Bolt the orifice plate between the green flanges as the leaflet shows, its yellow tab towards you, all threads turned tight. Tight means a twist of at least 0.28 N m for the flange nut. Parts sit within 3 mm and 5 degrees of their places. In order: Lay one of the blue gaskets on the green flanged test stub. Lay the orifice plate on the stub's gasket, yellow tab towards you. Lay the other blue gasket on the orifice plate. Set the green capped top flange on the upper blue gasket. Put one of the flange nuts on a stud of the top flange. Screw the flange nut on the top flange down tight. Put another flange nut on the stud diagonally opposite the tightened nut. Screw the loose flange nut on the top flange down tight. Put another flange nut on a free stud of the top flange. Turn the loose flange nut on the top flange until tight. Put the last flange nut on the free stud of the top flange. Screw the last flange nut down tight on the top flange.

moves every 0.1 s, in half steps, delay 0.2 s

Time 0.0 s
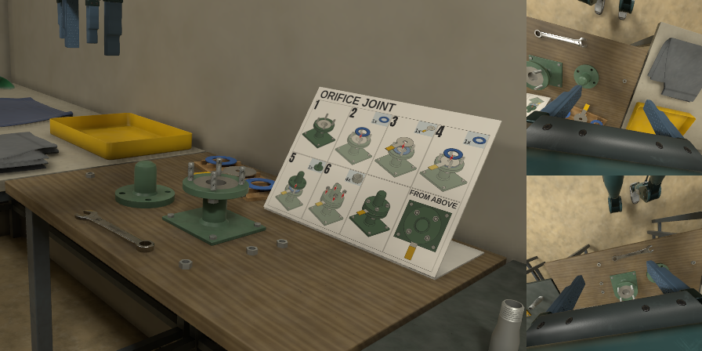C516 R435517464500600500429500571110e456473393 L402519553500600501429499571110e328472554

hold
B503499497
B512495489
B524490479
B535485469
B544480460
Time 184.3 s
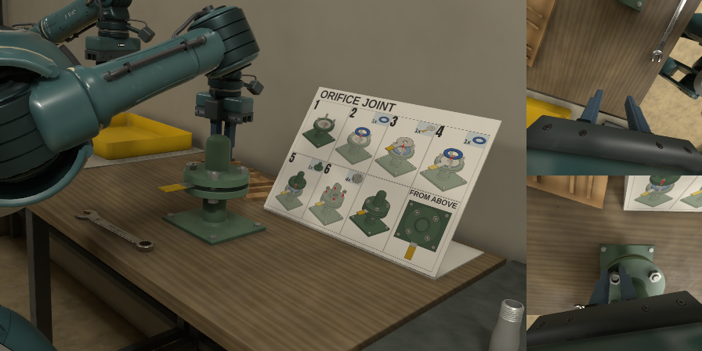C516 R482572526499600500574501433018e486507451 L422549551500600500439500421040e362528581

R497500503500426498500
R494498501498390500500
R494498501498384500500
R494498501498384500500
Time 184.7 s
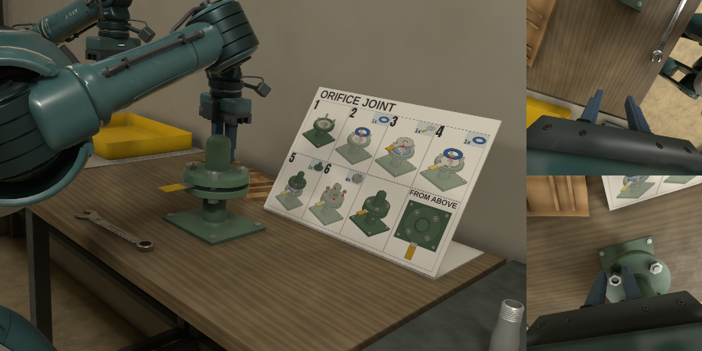C516 R482572526500600500582500443027e486508451 L422549551500600500439500421040e362528581

R492498500498382500500
R492500498498382500500
R495500497498384502500
R495500495498384502500
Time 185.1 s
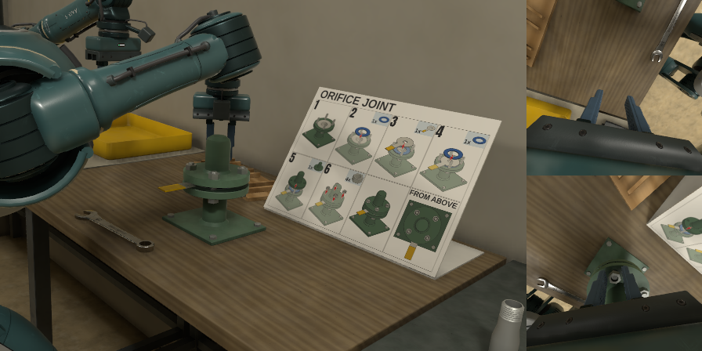C516 R480572526500600500596500529027e487512451 L422549551500600500439500421040e362528581

R497502497498400502488
R500500500500482500500e498496500
R503500503502570500500
R503500503502610498500
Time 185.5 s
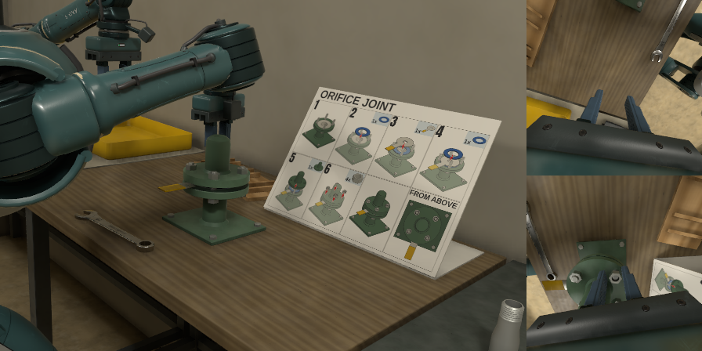C516 R480572525500600500552500586022e488513451 L422549551500600500439500421040e362528581

R505498503502618498500
R505498503502618500500
R506498501502618498500
R506498499502616498500
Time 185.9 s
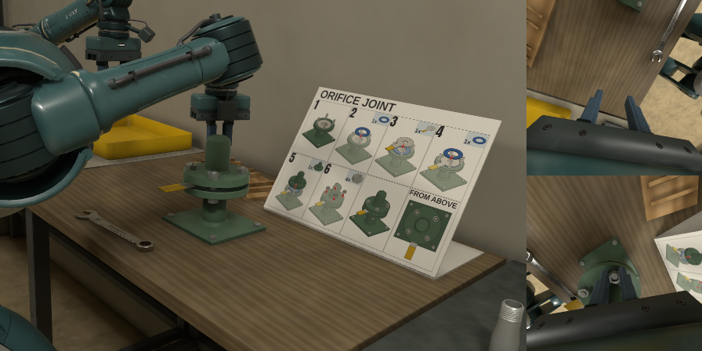C516 R480572526500600500598500521018e487511451 L422549551500600500439500421040e362528581

R506498499502616498500
R507498497502618498500e490476498
R505498497502602498510
R502498500500518498509
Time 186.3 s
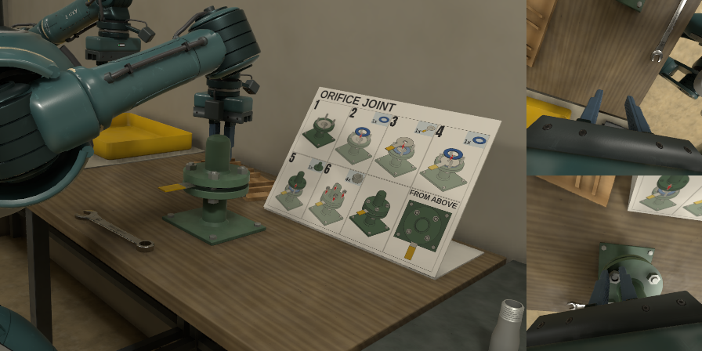C516 R482572525499600500578500437018e485507451 L422549551500600500439500421040e362528581

R498500502498428500500
R495502503498390500500
R495500503498382500500
R494500501498382502500
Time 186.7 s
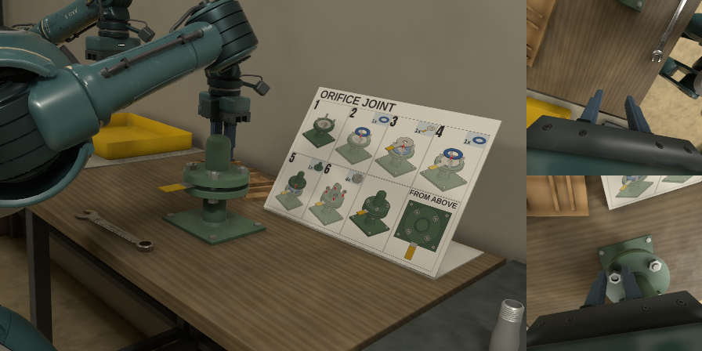C516 R481572526500600500582500443027e486508451 L422549551500600500439500421040e362528581

R494502501498384502500
R494502499498384500500
R495500497498382500500e505504497
R495500495498382502500
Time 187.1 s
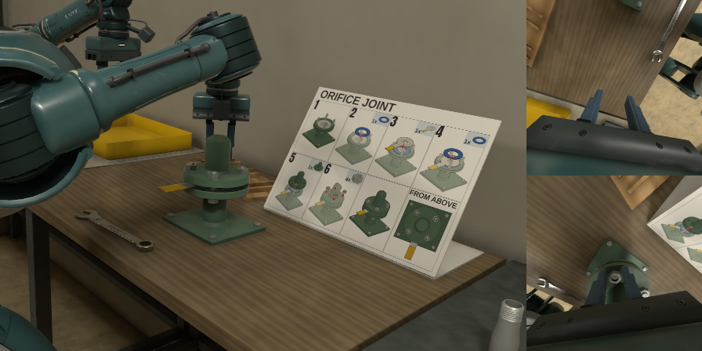C516 R480572526500600500596500528027e487512451 L422549551500600500439500421040e362528581

R497500495498400502488
R500502500500484500500
R503500505502570500500
R503500505502610500500
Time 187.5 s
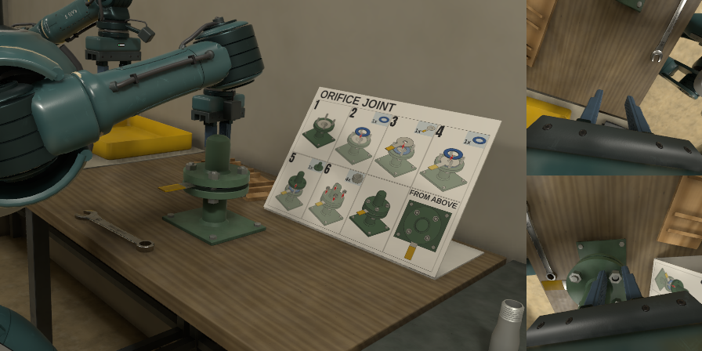C516 R480572525500600500552500586020e488513450 L422549551500600500439500421040e362528581

R505500503502618498500
R505500503502618498500
R506500501502618498500
R506498499502616498500
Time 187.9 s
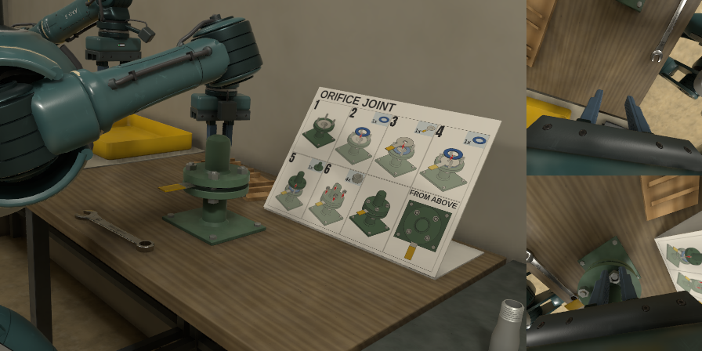C516 R480572526500600499598500521018e487511451 L422549551500600500439500421040e362528581

R506498499502616498500e492478498
R507498497502618498500
R505498497502610498500
R504498499500568498500
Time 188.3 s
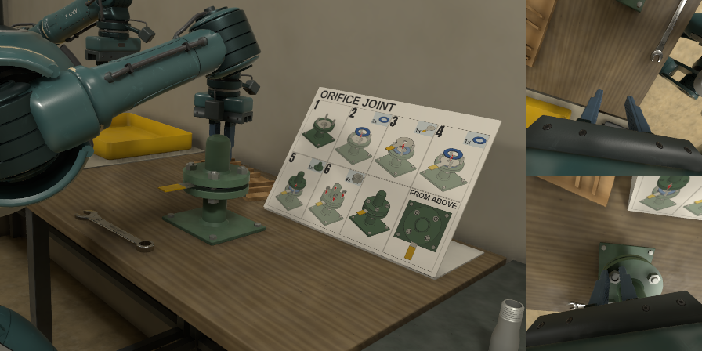C516 R481572525499600500578500437018e486507451 L422549551500600500439500421040e362528581

R502498500500522498500
R502498500
hold
R502498500500492498510
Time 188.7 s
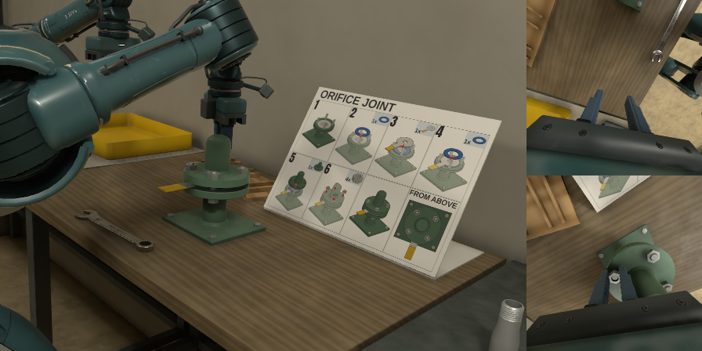C516 R482572525499600500546500411018e485506450 L422549551500600500439500421040e362528581

R500498502500450500509
R495500503498404500500
R495502503498386500500
R493502503498382500500
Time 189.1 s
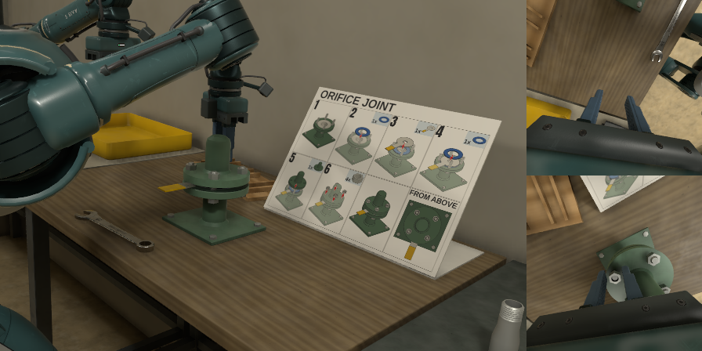C516 R482572525500600500567500426027e486507450 L422549551500600500439500421040e362528581

R494502501498384500500
R494500501498384502500
R494500499498384502500
R494500499498384500500e502506498
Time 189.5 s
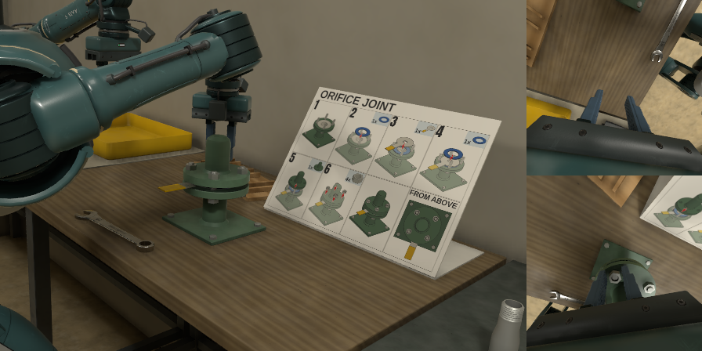C516 R481572526500600500600500506027e487511451 L422549551500600500439500421040e362528581

R495502497498382500500
R497500495498398500488
R500500498500482500500
R503500503502570500500
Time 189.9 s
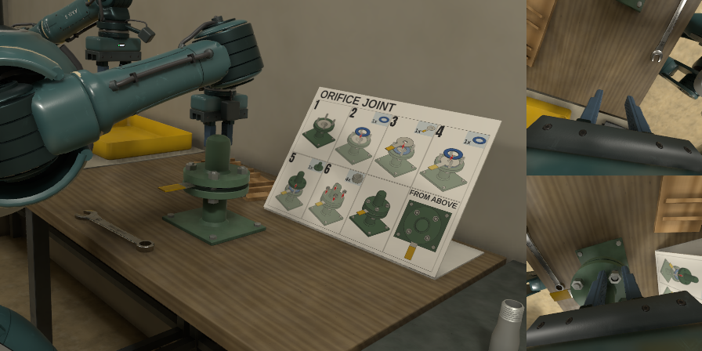C516 R479572525500600500559500581027e488513450 L422549551500600500439500421040e362528581

R503500503502610500500
R505500503502618500500
R506500501502618498500
R506500501502616498500
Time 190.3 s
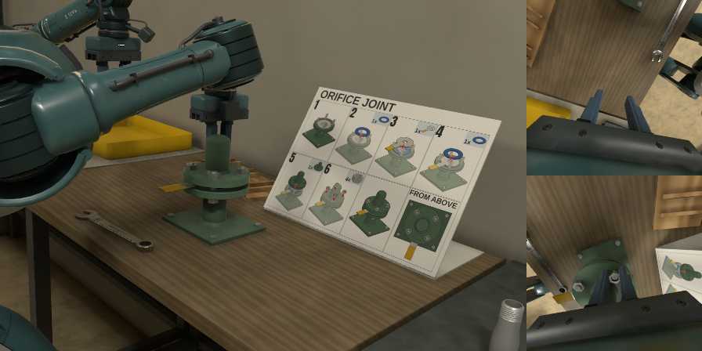C516 R480572526500600500590500543018e487512451 L422549551500600500439500421040e362528581

R506500499502618498500e490478500
R506500499502618498500
R507500497502616498500
R505500497502600498509
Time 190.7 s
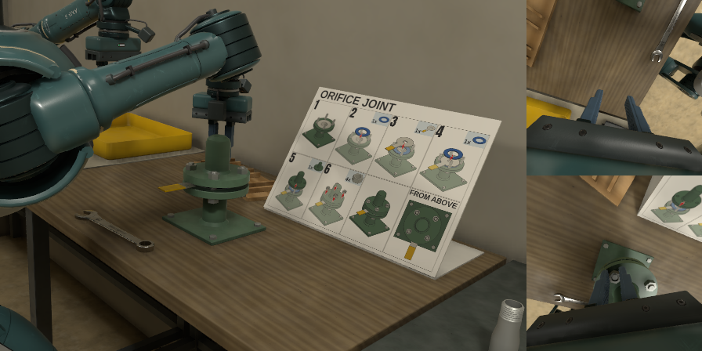C516 R481572526500600500590500456018e486508451 L422549551500600500439500421040e362528581

R502500500500518500500
R499500504498428500500
R495500503498390500500
R494500501498384500500
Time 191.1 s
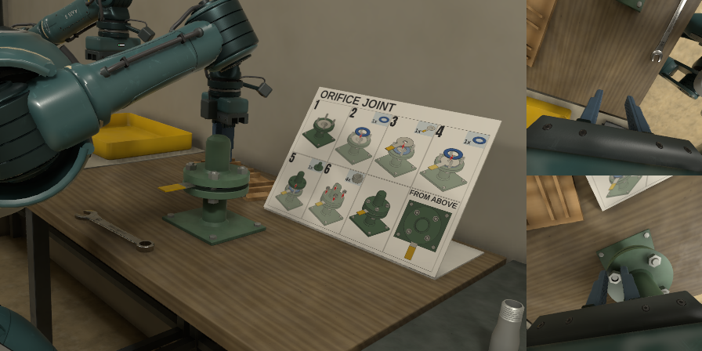C516 R482572525500600500568500427027e485508451 L422549551500600500439500421040e362528581

R494500501498384502500
R494500501498382502500
R494502499500382500500
R495502497500382500500e507506497
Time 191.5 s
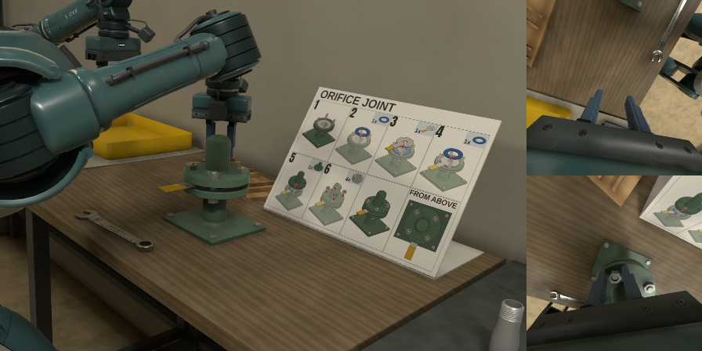C516 R481572526500600499600500506027e487512451 L422549551500600500439500421040e362528581

R495500497498382502500
R497500497498400502488
R500500500500484500500
R503500503500572498500
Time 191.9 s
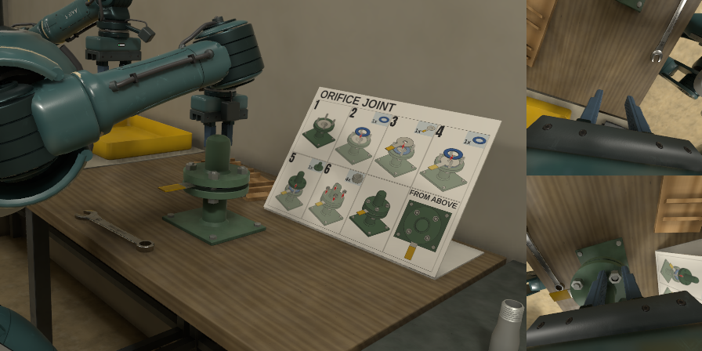C516 R479572525500600500558500581027e488514450 L422549551500600500439500421040e362528581

R505500503500610498500
R505500503502618498500
R506500501502618498500
R506500499502616498500
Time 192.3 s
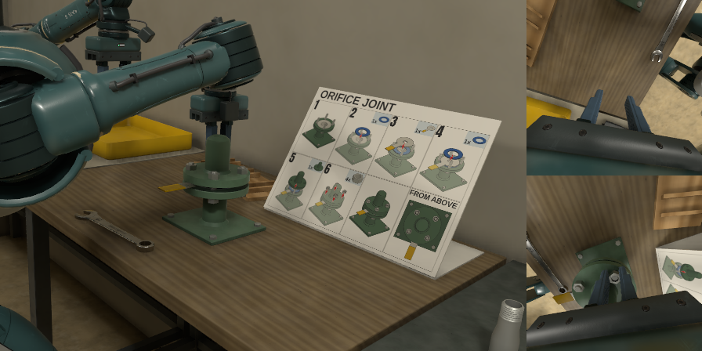C516 R480572526500600499591500542018e487512451 L422549551500600500439500421040e362528581

R506498499502616498500
R507498497502616498500e492478498
R505498497502616498500
R505498497502602498510
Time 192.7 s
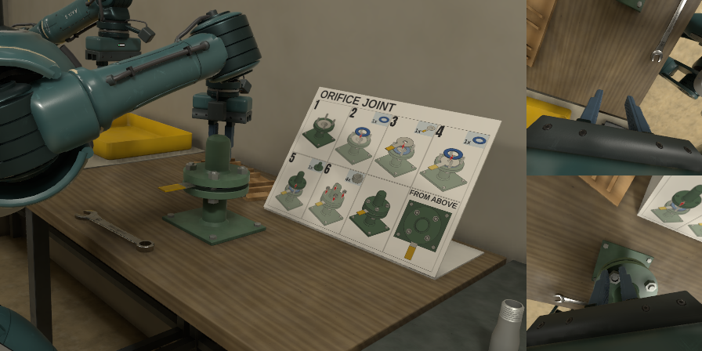C516 R481572526500600500590500456018e486509451 L422549551500600500439500421040e362528581

R502498500500518500509
R498500502498430500500
R495502503498390500500
R493500503498382500500
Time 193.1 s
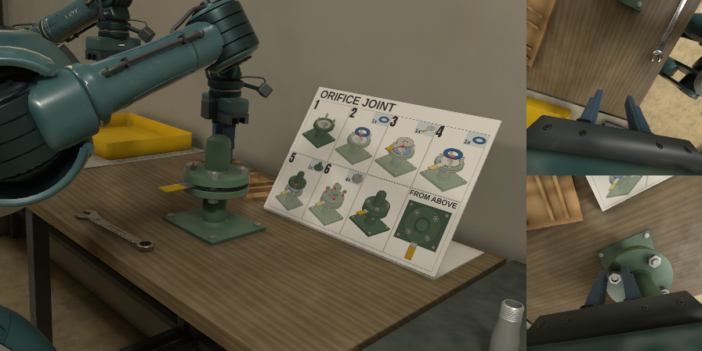C516 R482572525500600500567500426027e486508451 L422549551500600500439500421040e362528581

R494500501498382502500
R494502499498382502500
R494502499500382502500e505506497
R494500499500384500500
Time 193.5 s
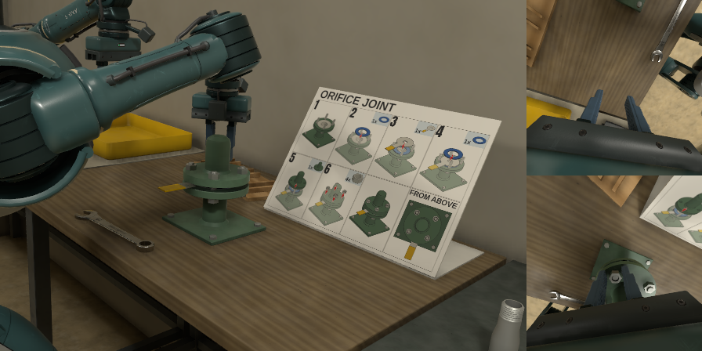C516 R481572526500600499600500506027e487512451 L422549551500600500439500421040e362528581

R495500497498384500500
R497500495498400502488
R500500500500484500500
R503500503500570498500
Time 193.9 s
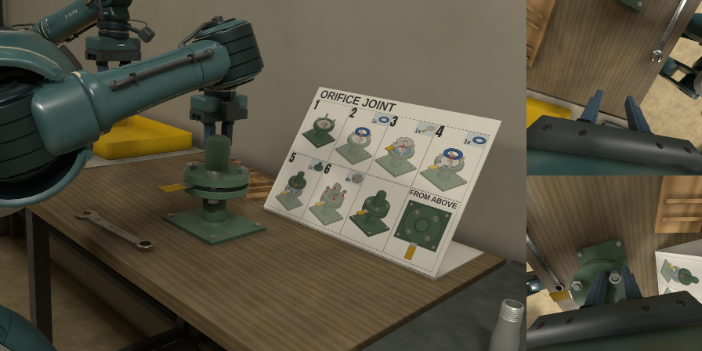C516 R479572525500600500559500581026e489514450 L422549551500600500439500421040e362528581

R503500503502610500500
R505500503502618500500
R506500501502616498500
R506500501502616498500
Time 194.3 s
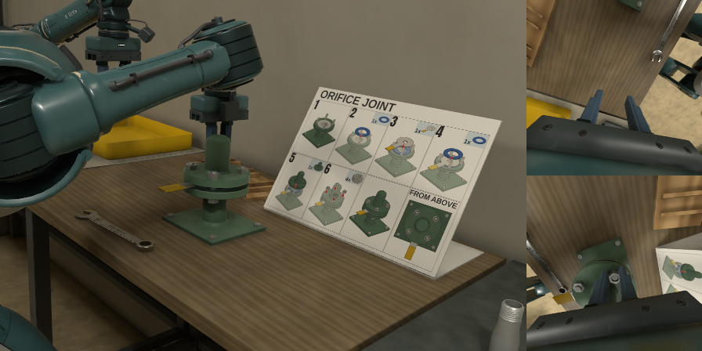C516 R480572526499600500591501542018e487512451 L422549551500600500439500421040e362528581

R506500499502616498500
R507500497502616498500
R507500497502618498500e490476498
R505498497500608498500
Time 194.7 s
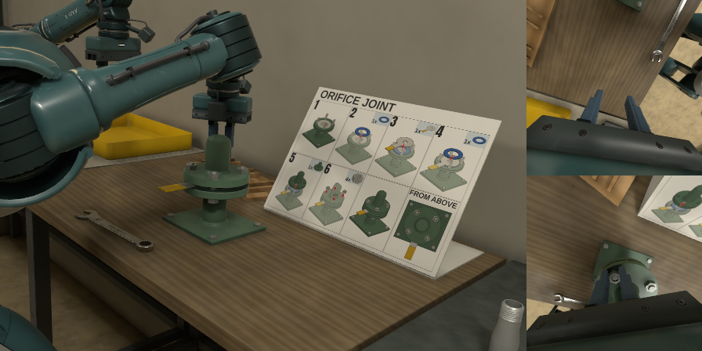C516 R481573526500600500590500456018e486509451 L422549551500600500439500421040e362528581

R502498498500568500500
R502498500500524500500
R502498500
hold
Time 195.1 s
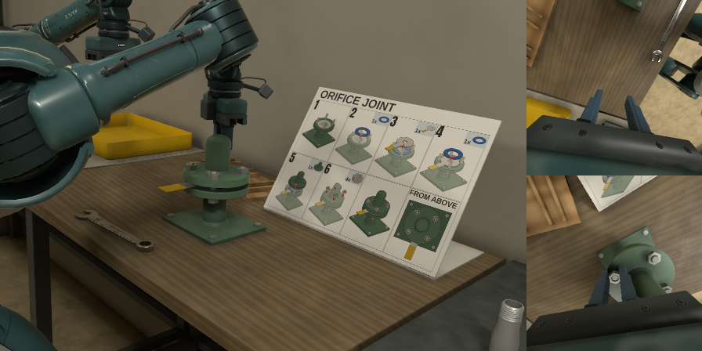C516 R482573525499600500546500411018e485506451 L422549551500600500439500421040e362528581

R502498500500492498510
R500498502500450500509
R497500503498406500500
R495502503498386500500
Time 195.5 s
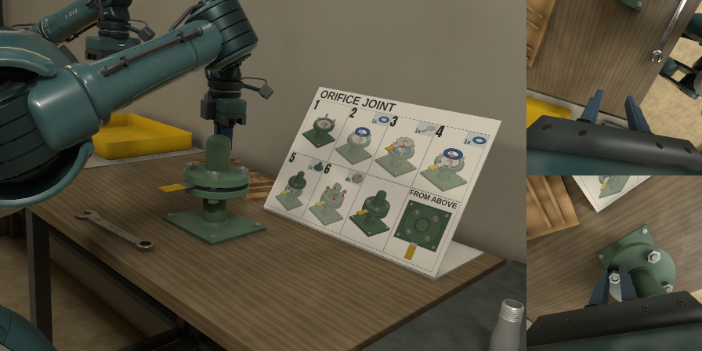C516 R482572525500600500552500415023e485507450 L422549551500600500439500421040e362528581

R493500503498382500500
R494502501498382502500
R494502501498382502500
R494500499498384500500
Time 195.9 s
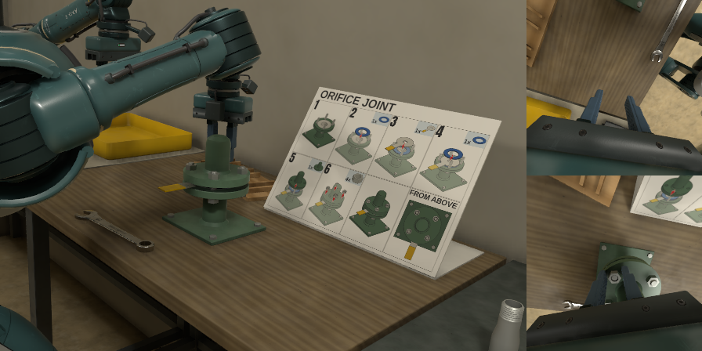C516 R481572526500600500599500484027e487511451 L422549551500600500439500421040e362528581

R495500497498384500500
R495500497498382502500
R497500497498398502488e503502497
R498502500500482500500
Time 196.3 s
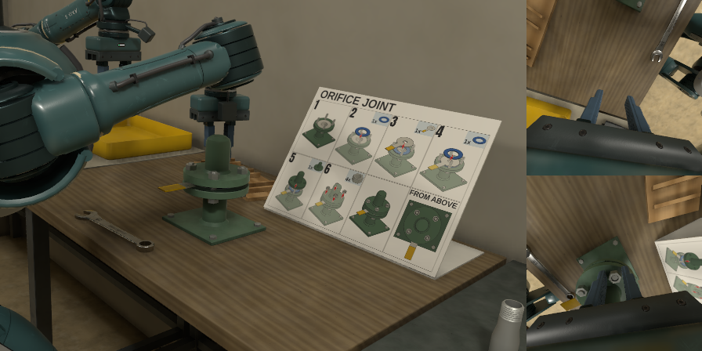C516 R480572525500600500574500567027e488514451 L422549551500600500439500421040e362528581

R502500502502572500500
R503500503502610500500
R505500503502616498500
R506500501502618498500
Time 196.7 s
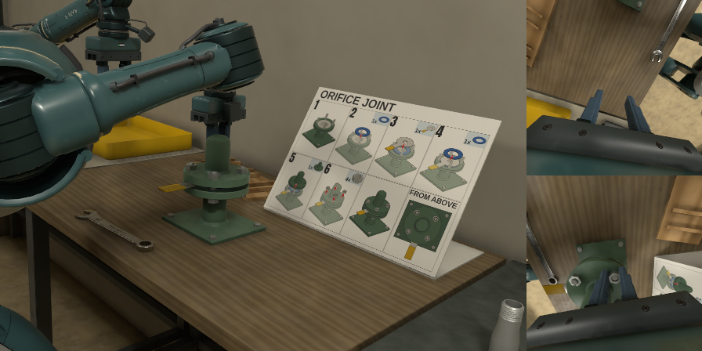C516 R480573526500600500579500562018e488512451 L422549551500600500439500421040e362528581

R506500501502618498500
R506500499502618498500
R506500499502618498500
R507500497502618498500
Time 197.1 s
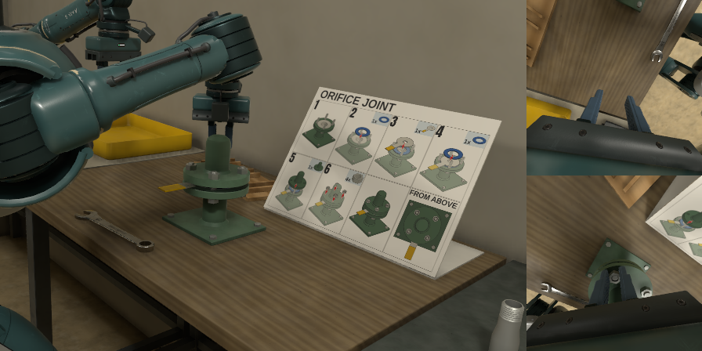C516 R481573526500600500597500477018e486510451 L422549551500600500439500421040e362528581

R505498497502600498509
R502498500500518500500
R498500502498430500500
R495502503498390500500
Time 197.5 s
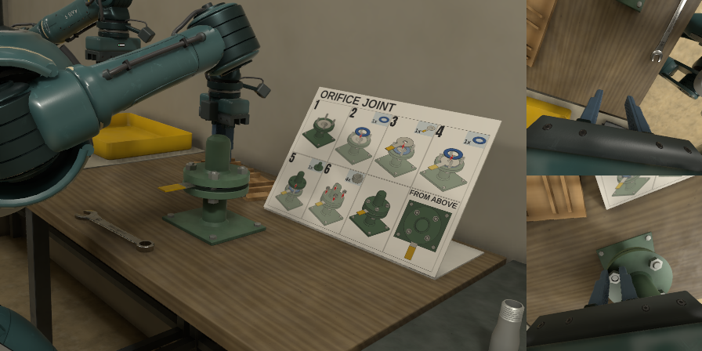C516 R482573525500600500556500417027e486508451 L422549551500600500439500421040e362528581

R495500503498384500500e504512501
R496500501498382502500
R492502500498382502500
R494502499500382502500
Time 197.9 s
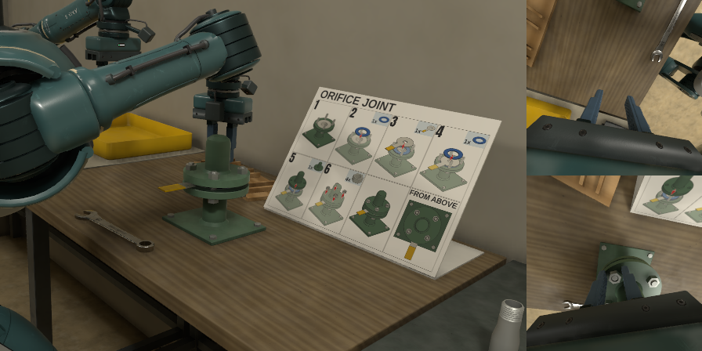C516 R481572526500600500599500484027e487511451 L422549551500600500439500421040e362528581

R495500497500384500500
R495500497498382500500
R497500497498400500488
R500500500500482500500
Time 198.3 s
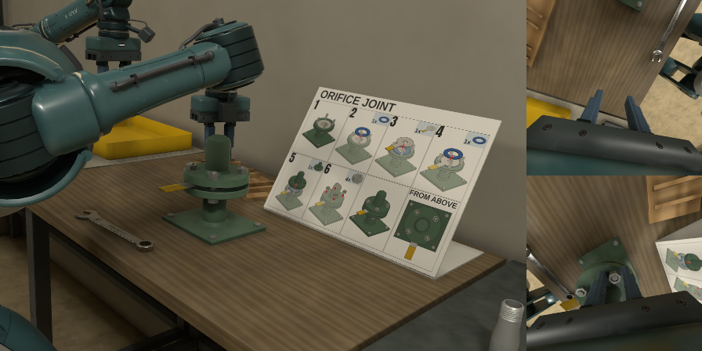C516 R480573525500600500574500567027e489514451 L422549551500600500439500421040e362528581

R503500503500570500500e491486502
R505500503500610500500
R506500501502618498500
R506500501502618498500
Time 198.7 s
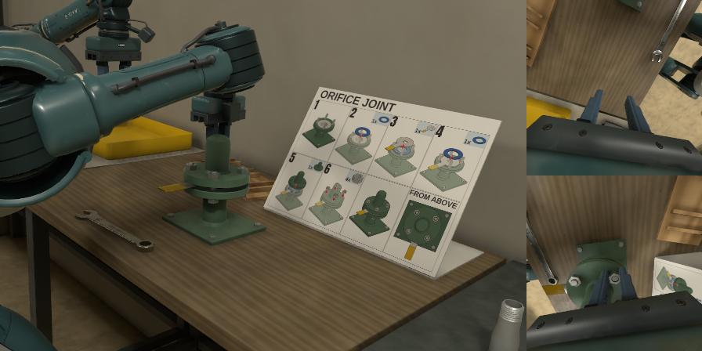C516 R480573526500600500578500562018e488513451 L422549551500600500439500421040e362528581

R506500499502618498500
R507498497502616498500
R507498497502616500500
R505498495502618500500
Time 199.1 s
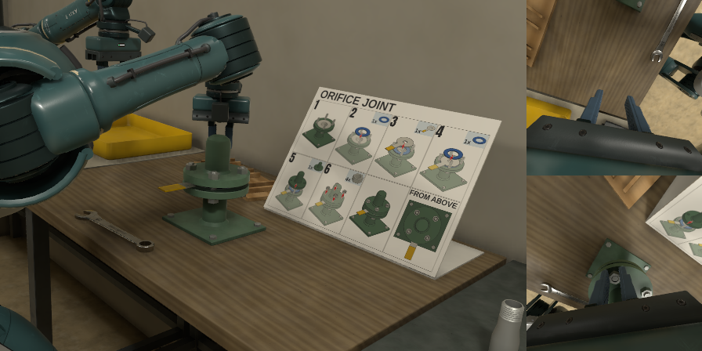C516 R481573526500600500597500477018e487510451 L422549551500600500439500421040e362528581

R503498495500602498510
R500498498500518500509
R498498502500428500500
R495502503498390500500
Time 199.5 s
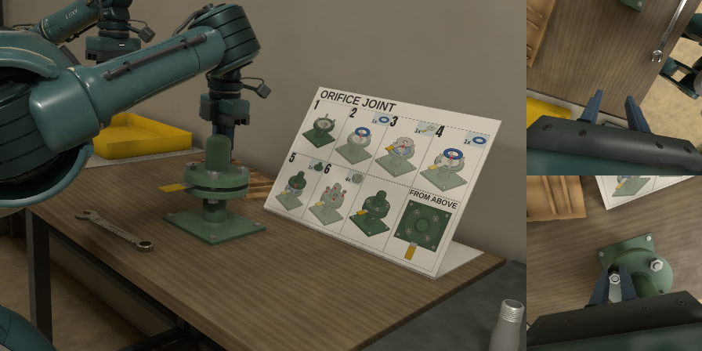C516 R482573525500600500556500417024e486508450 L422549551500600500439500421040e362528581

R493502503498384500500e503512505
R493500503498384500500
R494500501498382500500
R494502499498382502500
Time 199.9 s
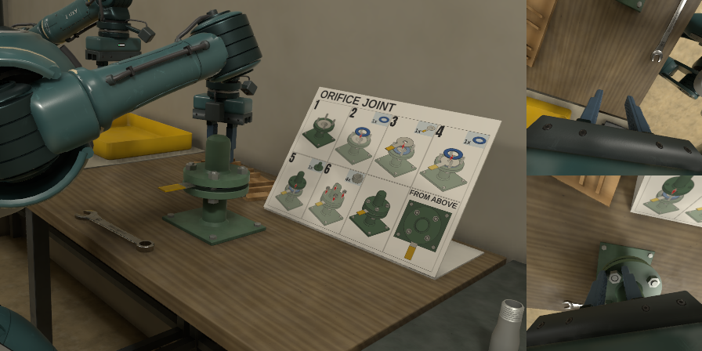C516 R481573526500600500599500484027e487511451 L422549551500600500439500421040e362528581

R497502497498384502500
R495500497498384502500
R495500497498400500488
R500500498500482500500
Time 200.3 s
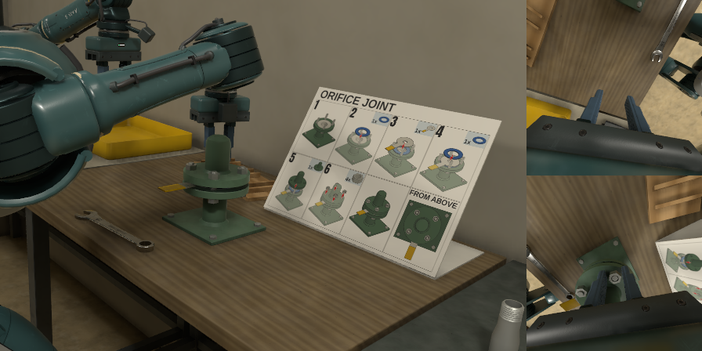C516 R480573525500600500574500567027e489514451 L422549551500600500439500421040e362528581

R503500503502570500500
R505500503502610498500e491482502
R506500501502620498500
R506498501502620500500
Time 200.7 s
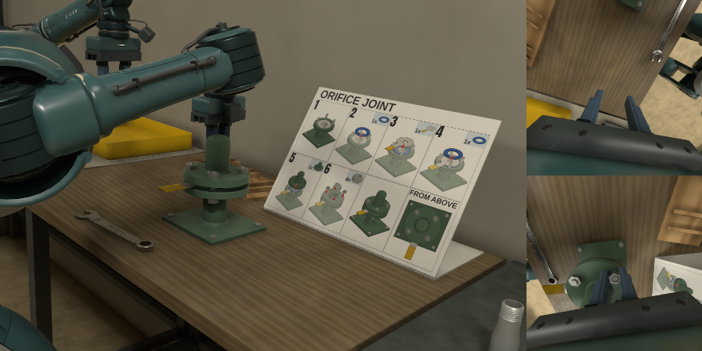C516 R480573526500600500578500563018e488513451 L422549551500600500439500421040e362528581

R506498499502618500500
R507498497500618498500
R507498497500618498500
R505498495502616498500
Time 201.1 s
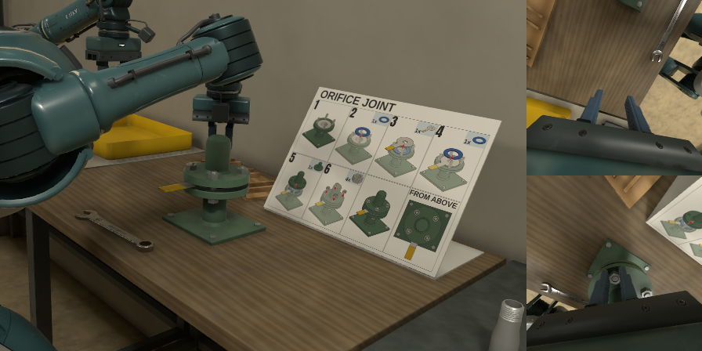C516 R481573526499600500597501477018e487510451 L422549551500600500439500421040e362528581

R505498495502608498500
R503498497500568500500
hold
hold
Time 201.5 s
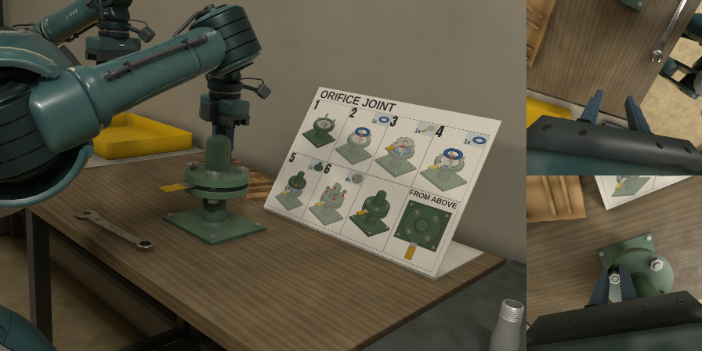C516 R482573525500600500550500413018e486508450 L422549551500600500439500421040e362528581

R500498500500500500500
hold
R500498500500492500509
R500498502498450500500e497500503
R497498503498406500500
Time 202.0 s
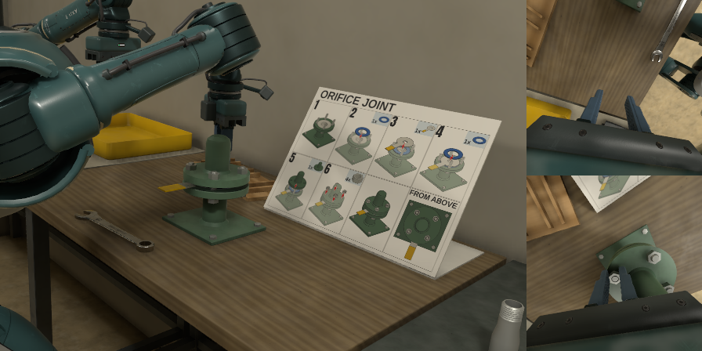C516 R482573525500600500547500411018e486508450 L422549551500600500439500421040e362528581

R493502503498388500500
R493502503498384500500
R494500501498382502500
R494500501498382502500
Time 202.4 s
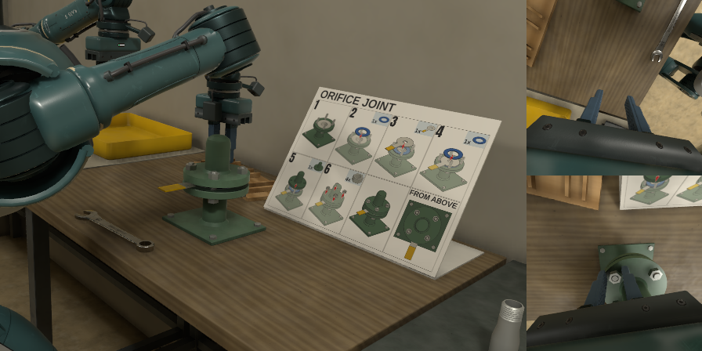C516 R481573526500600500592500462027e487510451 L422549551500600500439500421040e362528581

R496502499498384500500
R495502497498384500500
R495500495498382502500
R497500497498398502488
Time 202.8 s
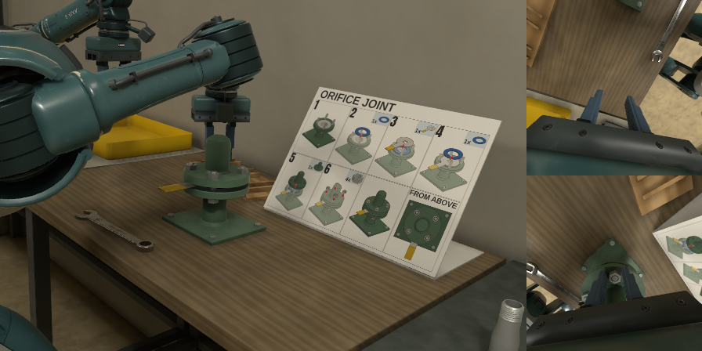C516 R480573526500600500587500549027e488514451 L422549551500600500439500421040e362528581

R500502500500484500500
R502500502502572500500e494484501
R505500503502610500500
R505498503502618498500
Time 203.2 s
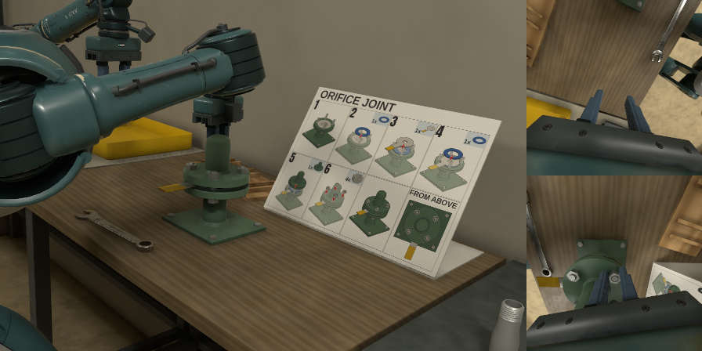C516 R480573525500600500564500577019e488514451 L422549551500600500439500421040e362528581

R506498501502618498500
R506498501502616498500
R506498499502618498500
R507498497502616498500
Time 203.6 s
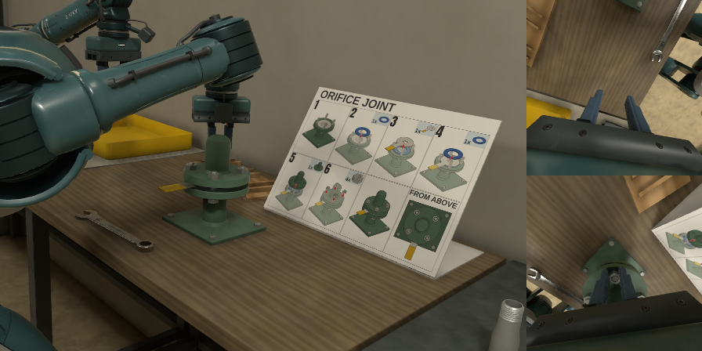C516 R481573526500600500600500499018e487511451 L422549551500600500439500421040e362528581

R507498497502616498500
R505498497500602498510
R502498500500518498509
R497500503500428500500
